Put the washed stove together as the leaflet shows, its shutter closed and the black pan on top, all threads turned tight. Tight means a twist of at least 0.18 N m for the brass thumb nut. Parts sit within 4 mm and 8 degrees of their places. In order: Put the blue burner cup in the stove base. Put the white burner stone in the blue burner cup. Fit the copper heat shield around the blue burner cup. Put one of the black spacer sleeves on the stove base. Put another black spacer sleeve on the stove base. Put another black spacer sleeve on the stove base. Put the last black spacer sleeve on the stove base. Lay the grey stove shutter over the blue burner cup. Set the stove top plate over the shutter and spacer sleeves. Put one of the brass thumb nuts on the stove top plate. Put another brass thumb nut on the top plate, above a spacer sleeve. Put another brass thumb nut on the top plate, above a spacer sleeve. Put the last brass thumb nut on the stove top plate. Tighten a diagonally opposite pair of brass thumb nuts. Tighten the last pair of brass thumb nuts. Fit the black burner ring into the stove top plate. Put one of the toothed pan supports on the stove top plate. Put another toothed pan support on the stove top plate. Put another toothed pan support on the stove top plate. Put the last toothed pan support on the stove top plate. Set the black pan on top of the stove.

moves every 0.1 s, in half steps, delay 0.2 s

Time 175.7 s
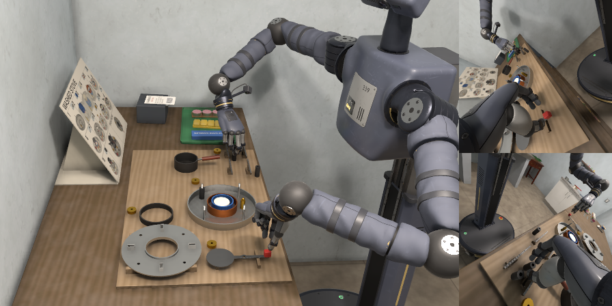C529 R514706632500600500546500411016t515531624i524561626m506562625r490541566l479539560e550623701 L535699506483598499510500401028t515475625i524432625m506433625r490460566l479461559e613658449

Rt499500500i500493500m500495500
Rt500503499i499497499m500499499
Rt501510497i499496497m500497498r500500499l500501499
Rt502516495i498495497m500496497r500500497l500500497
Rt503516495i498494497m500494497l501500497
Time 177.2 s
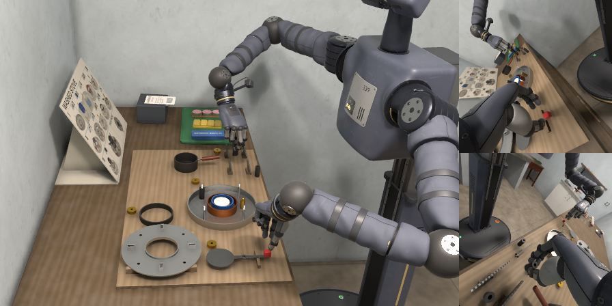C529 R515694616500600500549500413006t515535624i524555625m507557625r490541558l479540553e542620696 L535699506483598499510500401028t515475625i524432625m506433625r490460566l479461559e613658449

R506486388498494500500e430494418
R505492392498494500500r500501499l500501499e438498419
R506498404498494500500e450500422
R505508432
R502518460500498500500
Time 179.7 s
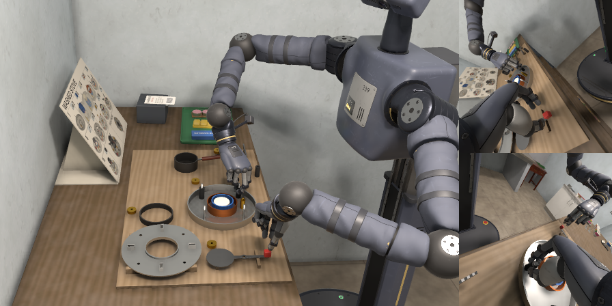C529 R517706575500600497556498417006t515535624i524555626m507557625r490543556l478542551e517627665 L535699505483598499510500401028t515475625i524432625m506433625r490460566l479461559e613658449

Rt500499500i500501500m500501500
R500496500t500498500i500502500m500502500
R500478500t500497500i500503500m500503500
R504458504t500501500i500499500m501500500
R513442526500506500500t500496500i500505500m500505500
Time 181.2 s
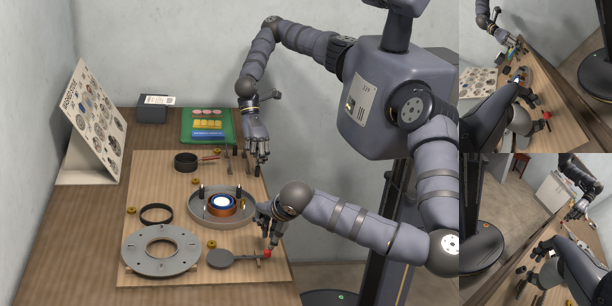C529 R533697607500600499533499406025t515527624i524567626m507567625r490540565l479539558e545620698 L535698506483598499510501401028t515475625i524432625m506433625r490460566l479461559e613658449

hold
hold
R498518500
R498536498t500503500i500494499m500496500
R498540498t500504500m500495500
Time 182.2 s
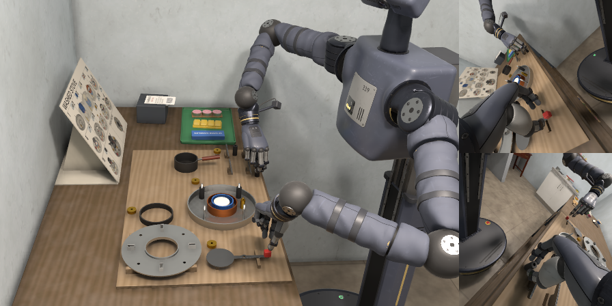C529 R533707608500600500533500405015t515531624i524560625m507561625r490541566l478539559e543623697 L535699505483598499510500401028t515475625i524432625m506433625r490460566l479461559e613658449

Rt500501500i499499500m500499500
Rt500506498i499498499m499498498r500500499
Rt501512496i498496498m499496497r500500497l501501498
Rt501514495i499493497m499494497
R502498500t501512496r500500497l501501497
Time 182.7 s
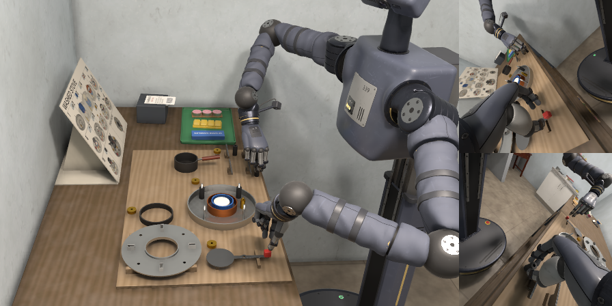C529 R533707608500600500533500405010t515532624i524557626m506557626r490541566l478539559e543623697 L535699505483598499510500401028t515475625i524432625m506433625r490460566l479461559e613658449

R502480500m500493498r500500497
R498460496500502500500t500511497l500500498
R494446477500512500500i498494498m500494497r500500497l500500498e498480500
R491440455500526500500l500500498e483476488 Le500504502
R487452434500536500500
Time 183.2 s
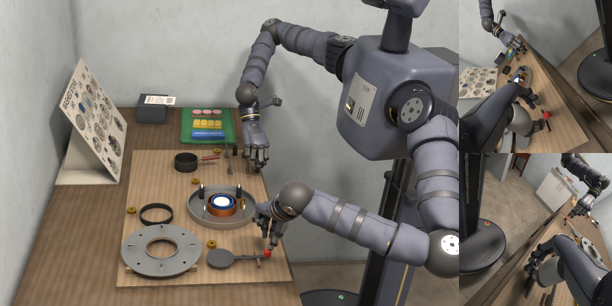C529 R533702607500600500532500405006t516535623i524556625m506556625r490541561l479540555e545622698 L535699506483598499510500401028t515475625i524432625m506433625r490460566l479461559e613658449

R484468422500544500500r500501497l500501498
R485474414500548498500e443514450 Le502500500
R485480410500550498500e444544442 Le500500500
R483486410500552500500t499512496r500501499l500501499e441556429
R480488401500558502500e434554404
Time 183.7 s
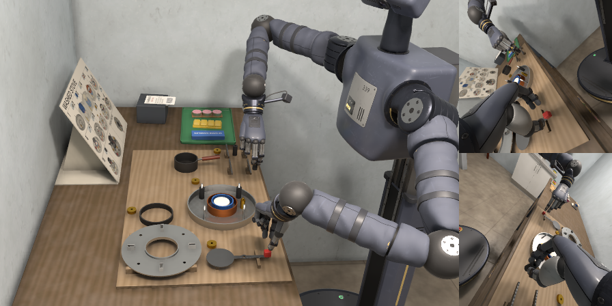C529 R529690589500600501498501400006t516534624i524556625m506556625r490541557l479541552e534619689 L535699505483598499510500401028t515475625i524432625m506433625r490460566l479461559e613658449

R476492389500564502500e429548374
R476498383498566500500e437546355
R478504387498564500500e454542350
R485514416500550502500
R491522449500532502500
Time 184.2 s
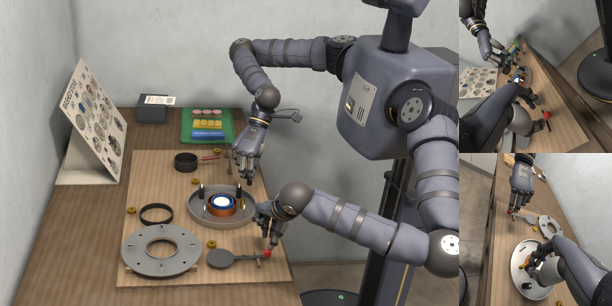C529 R523688560501600500445501416006t515535624i524556625m506556625r490542556l478542551e516633659 L535699506483598499510500401028t515475625i524432625m506433625r490460566l479461559e613658449

R496520477500516500500
R498510496
hold
hold
R498504500498500504500
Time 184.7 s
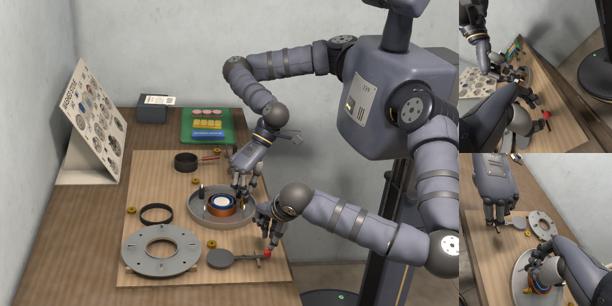C529 R521691547500600500425500434006t515535624i524556625m506556625r490542556l478542551e513639641 L535699506483598499510500401028t515475625i524432625m506433625r490460566l479461559e613658449

R498506500493500505500
R500508502
R500510502498500500500
R500512500
R500518500
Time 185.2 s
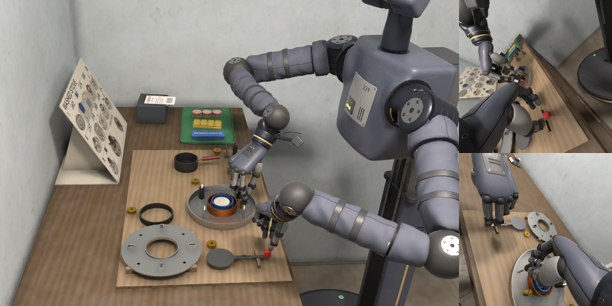C529 R520692547498600497425496434006t515535624i524556625m506556625r490542556l478542551e513641642 L535699505483598499510501401028t515475625i524432625m506433625r490460566l479461559e613658449

R500534500
R500546500t498511496r499501499e506522499
R500548500e506522499
R500544500e508522499
R500526500
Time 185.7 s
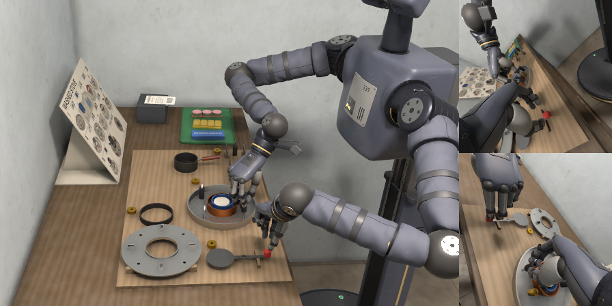C529 R520700547498600497425497434006t515535624i524556625m506556625r490542556l478542551e515645642 L535699505483598499510500401028t515475625i524432625m506433625r490460566l479461559e613658449

R500508502
hold
hold
R500502500t500509497i499496498m500496498
R500500500t500503499i500499499m500498499
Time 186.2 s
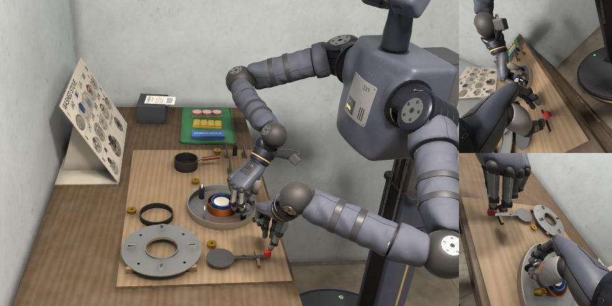C529 R520706547498600496425496434006t514534623i524555625m506556625r490543556l478542551e516648642 L535699505483598499510500401028t515475625i524432625m506433625r490460566l479461559e613658449

Rt500499500i500501500m500501500
R500496502t500498500i500502500m500502500
R500478502t500497500i500503500m500503500
R499454506t500499500i499500500m500501500
R499434528500492500500t500495500i500506500m500506500r500500501l500500501
R496426558502484500500i500508500m500508500r500498504l501498503e496438572
R494440590502476500500r500499503l501497504e514436610
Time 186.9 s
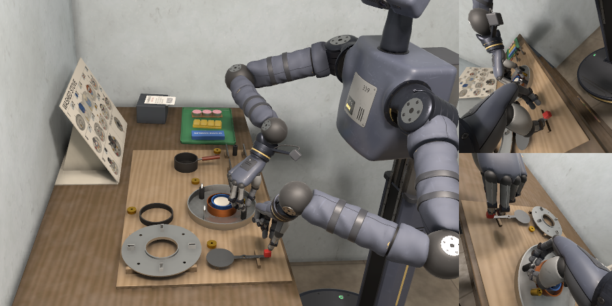C529 R520701547498600496425496434013t514531624i524558625m506559625r490543556l478542551e515646643 L535699505483598499510501401028t515475625i524432625m506433625r490460566l479461559e613658449

R494464614502468500500t501498501i500504501r500499506l501497504e541444641
R493484624502466498500r500499505l500499505e565448650
R493494624502466498500i500501500r500500504l500501503e583452644
R495504622502464500500r500500502l500501503e597456629
R493510622502464500500r500500502
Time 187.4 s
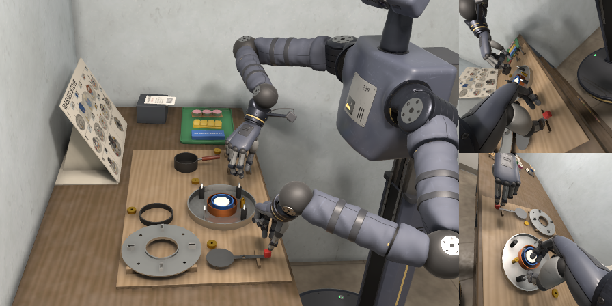C529 R519688573498600498443497418026t515526624i524567626m506567625r490541563l479538557e523630674 L535699506483598499510501401028t515475625i524432625m506433625r490460566l479461559e613658449

R491512618502466498500
R492516614502468498500
R492520610502468500500
R494522610502468500500
R494522610502468498500
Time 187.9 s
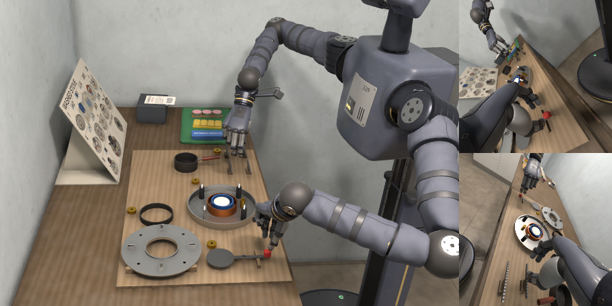C529 R517690606499600499473499404026t515526625i524567625m506567625r490541566l478539560e551622702 L535699506483598499510501401028t515475625i524432625m506433625r490460566l479461559e613658449

R494524610502468498500
R494522594502472500500
R495516570502478500500
R498510542502486500500
R500504516500494500500
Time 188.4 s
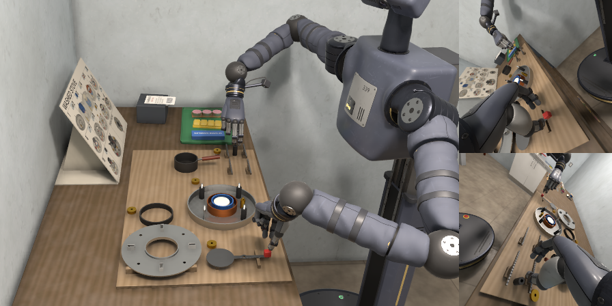C529 R516696636500600499500499400026t515526625i524567625m506567625r490541566l478539560e567621709 L535699506483598499510501401028t515475625i524432625m506433625r490460566l479461559e613658449

R500502502
hold
hold
R500510500
R500528498t500502500
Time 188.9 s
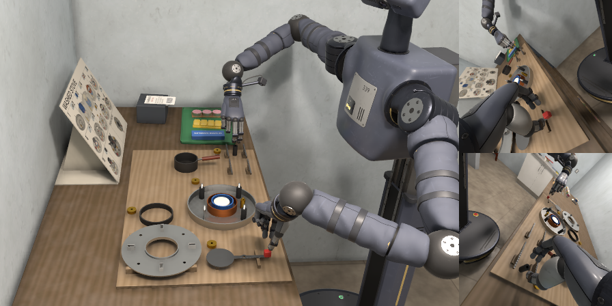C529 R515698641500600499507499400026t515526625i524567625m506567625r490541566l478539560e568621709 L535699505483598499510500401028t515475625i524432625m506433625r490460566l479461559e613658449

R500538498t500506500i500496500m500496500
R500538498
R500528500t500505500i500496500m500496500
Rt500505500i500496500m500496500
Rt500505500i500496500m500496500
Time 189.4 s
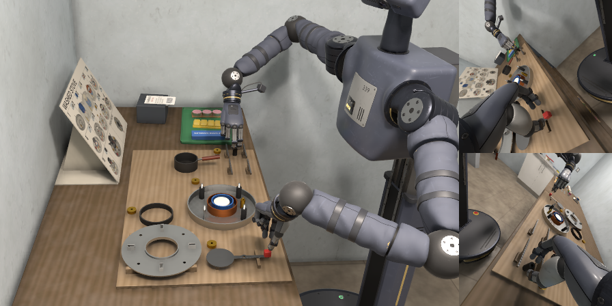C529 R515705641500600500506500400019t515531625i524564625m506564625r490541566l478539560e565622708 L535699506483598499510500401028t515475625i524432625m506433625r490460566l479461559e613658449

Rt500505500i500495500m500496500
Rt500500499i500495500m500496500
R500500500t500503499i500499500m501500500
Rt500509497i499498499m500498499r500500499l501500499
Rt501515496i499496498m500496498r500500497l501500497
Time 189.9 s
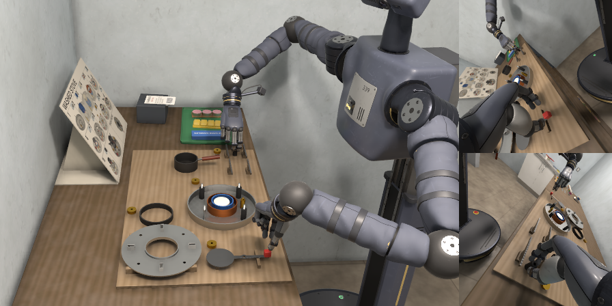C529 R515707641500600500507500400009t515535625i524559626m506559625r490541566l478539560e565622708 L535699506483598499510500401028t515475625i524432625m506433625r490460566l479461559e613658449

Rt501515495i498494497m500494497
R500488500i498492498m500493497r500500497l501500497
R500470500i498492498r500500497
R498454486500502500500l501500498
R494446463500506500500i499492497r500500497l500500498
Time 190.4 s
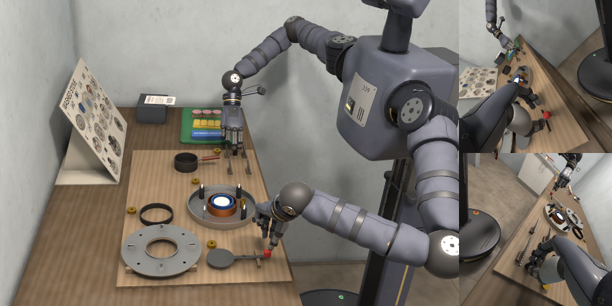C529 R515706641500600500507500400007t516538624i524560625m506559625r490540562l479539557e565622708 L535699506483598499510500401028t515475625i524432625m506433625r490460566l479461559e613658449

R485450434500512500500
R478462407500518498500r500501497l500500498
R475474391500522500500e425498470
R476478387500522500500r500501498l500501498
R476480387500522500500
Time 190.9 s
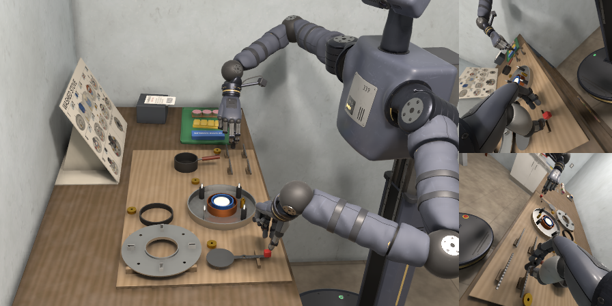C529 R512693627500600500498500400006t515538624i524559625m506559625r490541558l479539554e561622707 L535698506483598499510500401028t515475625i524432625m506433625r490460566l479461559e613658449

R476486385500522500500
R476488385498524502500r500501499l500501499
R476492385498524500500e416492423
R474494385498524500500e419496411 Le502502500
R474494387500524502500
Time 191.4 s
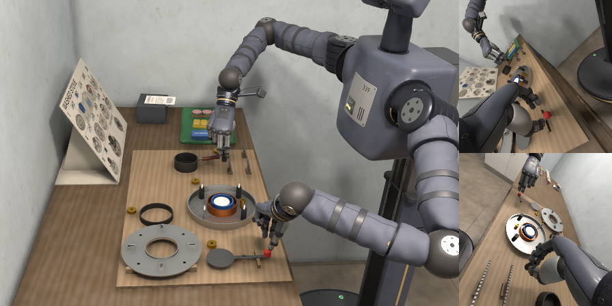C529 R505689596500600500477500403006t515538624i524559625m506559625r490542556l478541551e536621691 L535699506483598499510500401028t515475625i524432625m506433625r490460566l479461559e613658449

R476498387500524500500
R476500387500522500500
R476502389500522502500
R477506395500522502500e465514396
R481514417498518500500e477510413
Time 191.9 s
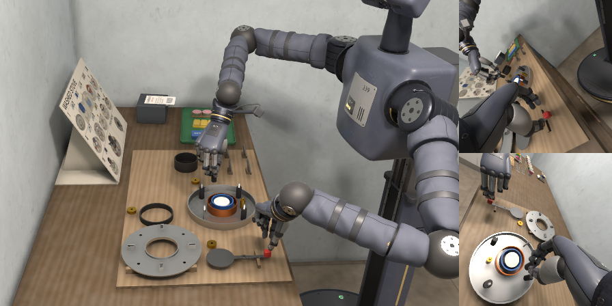C529 R498687564500600500457500410006t515538624i524559625m506559625r490542556l478541551e517622664 L535699506483598499510500401028t515475625i524432625m506433625r490460566l479461559e613659449

R487522448498512500500e490518447
R492518477500506500500
R496508496
hold
hold
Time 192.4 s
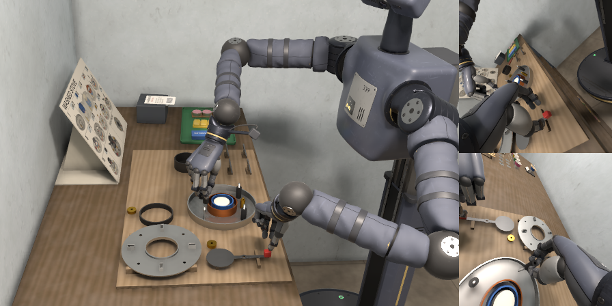C529 R493691544500600500445500416006t515538624i524559625m506559625r490542556l478541551e511626644 L535699505483598499510501401028t515475625i524432625m506433625r490460566l479461559e613659449

R500500500498502502500
R500504504494502503500
R501508508489500505500
R501508506
R500508502498500502500
